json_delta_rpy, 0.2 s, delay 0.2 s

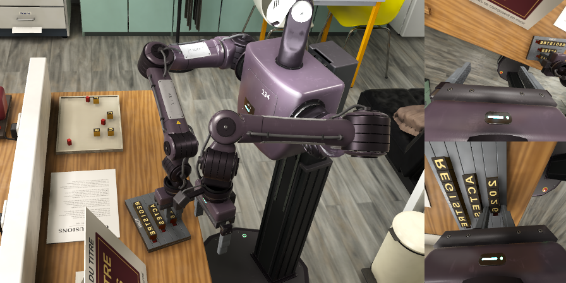R 413 54 856, 0 0 -100, -100 0 0, 27. L 457 334 1126, 0 0 -100, 0 -100 0, 110. Base. Camera 881 973 2029, -41 -65 -64, -89 45 10

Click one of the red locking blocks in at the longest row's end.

{"right": {"position": {"x": 2.4, "y": -23.3, "z": 12.8}, "rotation": {"roll": -0.1, "pitch": 0.0, "yaw": 1.8}}, "left": {"position": {"x": 0.0, "y": 0.3, "z": -0.1}}}
